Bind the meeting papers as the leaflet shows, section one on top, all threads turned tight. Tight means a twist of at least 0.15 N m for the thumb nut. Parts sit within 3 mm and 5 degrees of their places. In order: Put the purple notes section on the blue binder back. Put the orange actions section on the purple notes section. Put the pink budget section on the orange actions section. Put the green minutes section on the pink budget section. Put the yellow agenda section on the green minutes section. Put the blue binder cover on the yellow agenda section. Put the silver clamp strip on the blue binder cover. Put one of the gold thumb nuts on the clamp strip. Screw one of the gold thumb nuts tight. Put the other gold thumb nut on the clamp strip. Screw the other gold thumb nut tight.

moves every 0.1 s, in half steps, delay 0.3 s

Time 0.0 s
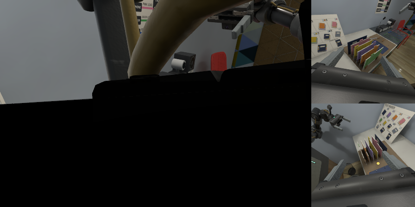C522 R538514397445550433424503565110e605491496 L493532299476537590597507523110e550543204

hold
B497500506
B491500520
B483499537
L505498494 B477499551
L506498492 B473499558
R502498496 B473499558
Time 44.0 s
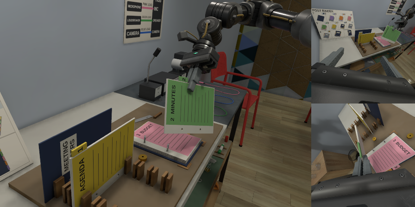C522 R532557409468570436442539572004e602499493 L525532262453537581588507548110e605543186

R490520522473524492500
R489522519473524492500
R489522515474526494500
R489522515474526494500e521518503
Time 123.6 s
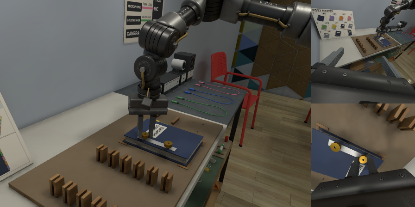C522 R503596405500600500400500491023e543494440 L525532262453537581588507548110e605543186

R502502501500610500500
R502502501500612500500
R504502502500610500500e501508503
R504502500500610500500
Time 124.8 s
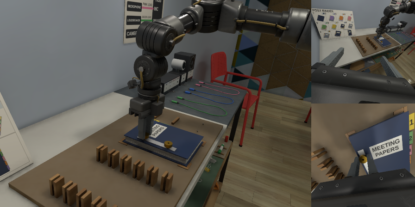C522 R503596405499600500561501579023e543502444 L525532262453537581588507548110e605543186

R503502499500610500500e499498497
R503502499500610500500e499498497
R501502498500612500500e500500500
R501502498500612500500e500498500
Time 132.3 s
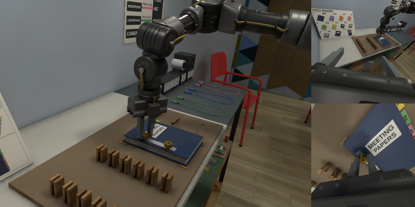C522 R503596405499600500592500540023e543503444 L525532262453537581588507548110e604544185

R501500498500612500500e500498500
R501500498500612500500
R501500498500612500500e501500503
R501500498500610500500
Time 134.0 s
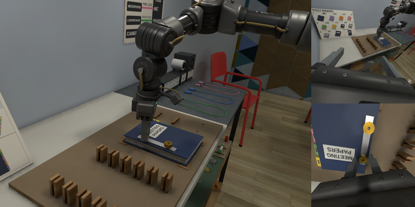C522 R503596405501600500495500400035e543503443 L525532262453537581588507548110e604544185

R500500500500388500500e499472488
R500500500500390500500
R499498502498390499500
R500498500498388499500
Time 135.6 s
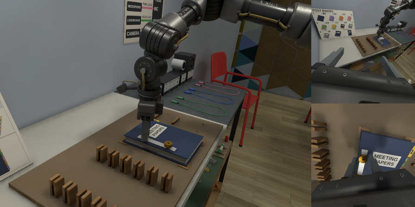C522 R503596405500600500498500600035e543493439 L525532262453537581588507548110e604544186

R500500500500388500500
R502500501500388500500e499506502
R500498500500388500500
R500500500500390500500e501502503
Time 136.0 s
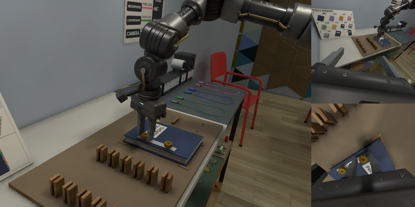C522 R503596405500600500427500568035e543493439 L525532262453537581588507548110e604544186

R500500500501390498500
R500500500501388498500
R500498500500396500466
R502500501498428499500
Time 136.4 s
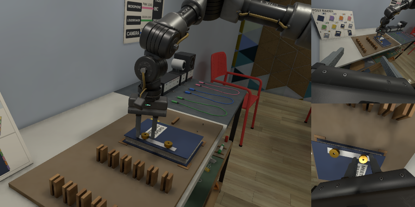C522 R503596405499600500400499495035e543493439 L525532262453537581588507548110e604544186

R502500501500468500500
R499500502500490500500
hold
hold
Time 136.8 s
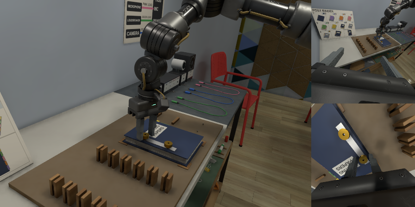C522 R504596405500600500427500432029e543490437 L525532262453537581588507548110e604544186

hold
hold
R499500502500546500500
R499500502500590500500
R499500502500610500500
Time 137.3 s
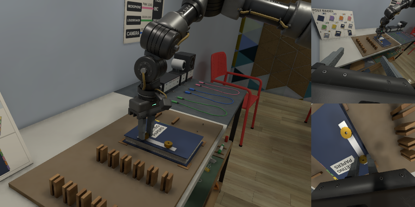C522 R503596405500600500430500429023e542490437 L525532262453537581588507548110e604544186

R501500503500610500500
R501500503500612500500
R501500503500612500500
R502500501500612500500
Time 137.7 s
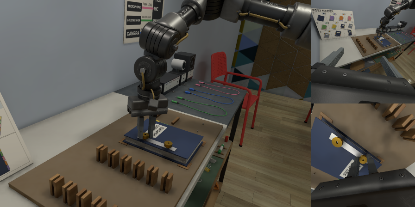C522 R503596405500600499404500472023e543493439 L525532262453537581588507548110e604544186

R502500501500610500500
R504500502500612500500
R504500502500610500500
R504500502500610500500e502512505
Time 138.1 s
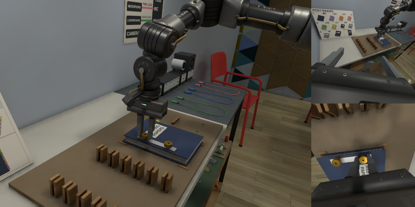C522 R503596405500600499413500549023e543498442 L525532262453537581588507548110e604544186

R504500500500612500500e499500497
R504500500501612498500
R504500500501610498500e499498497
R504500500500612500500
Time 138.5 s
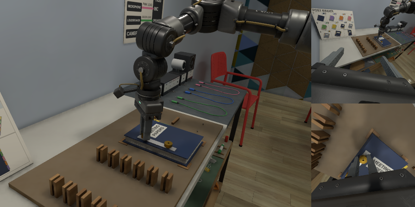C522 R503596405499600499475500597023e544503444 L525532262453537581588506548110e604544185

R504500500500610500500e499498497
R505500498500610500500e499496497
R504500497500610500500e498492495
R504500497498612499500e499498497
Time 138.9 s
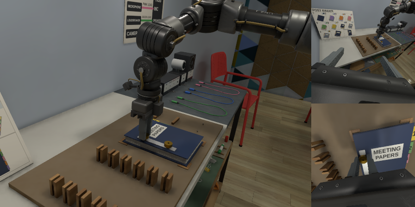C522 R503596405499600500553500585023e544503444 L525533262453537581588506548110e604544185

R504500497498612499500
R504500497498610499500e500500500
R502500496498612499500
R501500498500610500500e499496497
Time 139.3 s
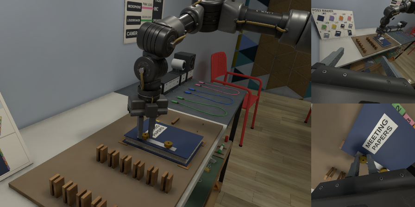C522 R503596405499600500598500521023e543502443 L525532262453537581588507548110e604544185

R501500498500610500500
R501500498500610500500e500494500
R501500498500612500500
R501500498500612500500e500510504
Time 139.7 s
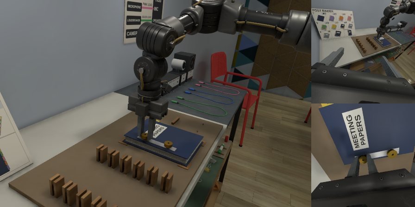C522 R503596405500600500583500444023e543503443 L525532262453537581588507548110e604544185

R501500498500606500512
R500500500500572500500
R500500500500532500500
R500500500500510500500
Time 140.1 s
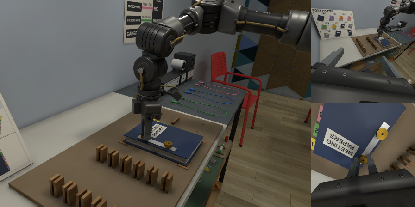C522 R504596405501600500528500404023e543504444 L525532262453537581588507548110e605544186

hold
hold
hold
hold
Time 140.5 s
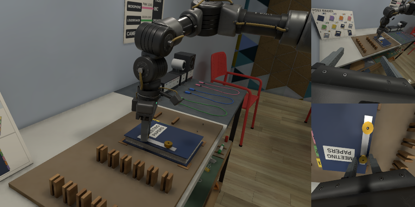C522 R503596405501600500484500401035e543506444 L525532262453537581588506548110e605543186

R500500500500454500500
R500500500500410500500e499478497
R500498500500390500500
R500498500500388500500
R500500500500388500500e498476490
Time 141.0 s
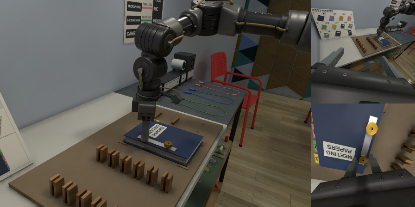C522 R503597405501600500505500400035e543506444 L525532262453537581588507548110e605543186

R500500500500390500500
R500498500500390500500
R500498500500388500500e499472488
R500500500500388500500
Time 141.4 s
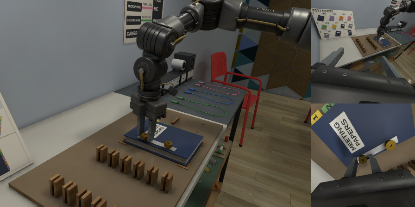C522 R503597405500600500575500434035e543501442 L525532262453537581588507548110e605543186

R500500500500388500500
R501500503500390500500e500490496
R499500502500390500500
R500500500500390500500e501500503
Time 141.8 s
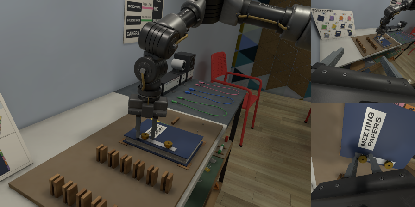C522 R503596405500600500600500508035e543495440 L525532262453537581588507548110e604544186

R501498498500388500500
R502500501501388498500e501502503
R500500500501388498500
R500500500498388499500e502502505
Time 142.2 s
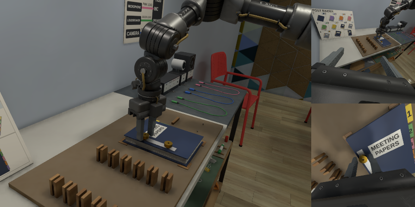C522 R503596405499600500564500577035e543493439 L525532262453537581588507548110e604544185

R500498500498390499500
R501500503500388500500e500508504
R500500500500388500500
R500500500500388500500e501504503
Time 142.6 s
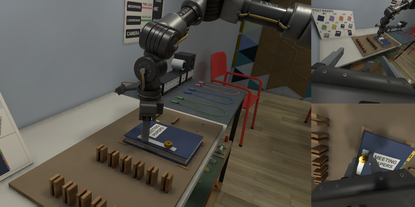C522 R503596405500600500489500599035e543493439 L525532262453537581588507548110e604544185

R500500500500388500500
R500500500500390500500e501502503
R500500500500388500500
R502500501498390499500e502502505
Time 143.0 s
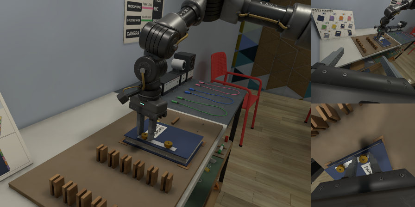C522 R503596405500600500420500560035e543493439 L525532262453537581588507548110e604544186

R500500500498388499500
R499500502500390500500
R500500500500396500466
R500498500500428500500
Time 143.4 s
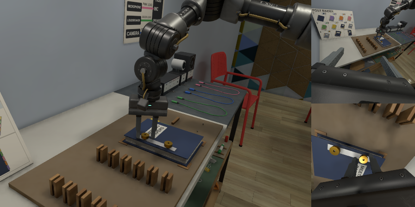C522 R504596405500600499401500484035e543493439 L525532262453537581588507548110e604544185

R500500500500468500500
R500500500
hold
R502500501500500500500
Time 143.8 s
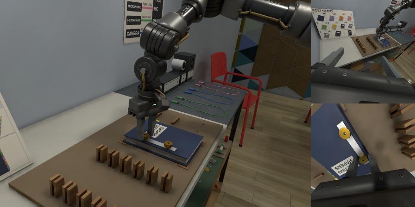C522 R503596405500600499428500430024e543490437 L525532262453537581588507548110e604544186

hold
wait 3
R500500500500520500500
R500500500500540500500
R500500500500548500500
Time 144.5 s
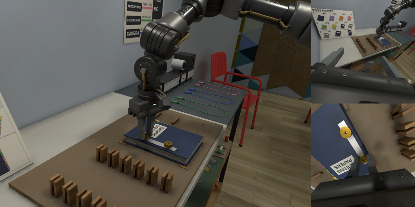C522 R503596405500600499430500429023e543490437 L525532262453537581588507548110e604544185

R502500501500548500500
R502500501500548500500
R502500501500548500500
R502500501500548500500
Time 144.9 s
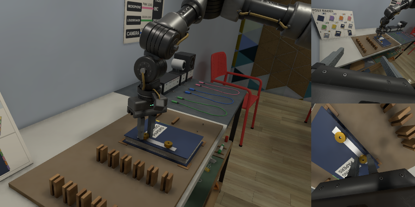C522 R503596405500600499416500446023e543491438 L525532262453537581588507548110e604544185

R502500501500548500500
R502500501500548500500
R502500501500548500500
R502500501500548500500
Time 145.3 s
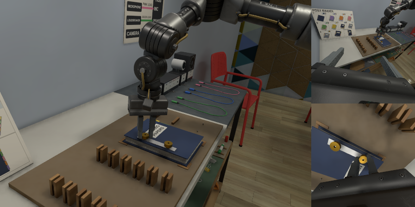C522 R503596405500600499401500483023e543494440 L525532262453537581588507548110e604544185

R502500501500548500500
R502500501500548500500
R502500501500546500500
R502500501500536500500
